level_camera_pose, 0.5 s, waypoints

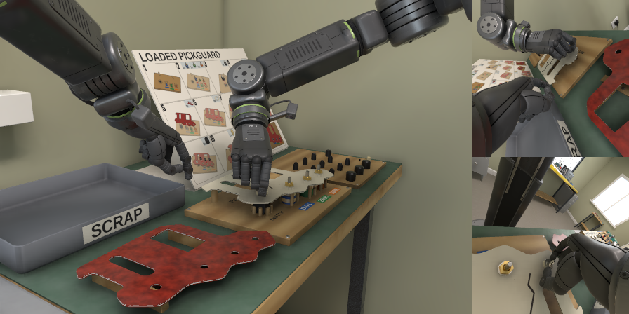R 41 243 651, 1 100 -7, 4 -7 -100, 7, tips 15 25 90, 15 54 90, 5 36 56, -8 33 50, -18 34 46. L -116 207 615, -11 99 9, -62 0 -78, 0, tips 28 -66 80, 24 -92 102, 5 -33 54, -8 -32 50, -19 -32 46. Base. Camera 273, 0 26 96, 100 -1 0
R510561413501600493504493400007t500500500i500500500m500500500r500500500l500500500 L471552404489599509438500422000t500500500i500500500m500500500r500500500l500500500 B500500500

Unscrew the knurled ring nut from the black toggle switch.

R511560413495600496425494434011t500498500i500503501m500500502r500500502l500500501 L471552404489599508438500422000i500501500 B501500500
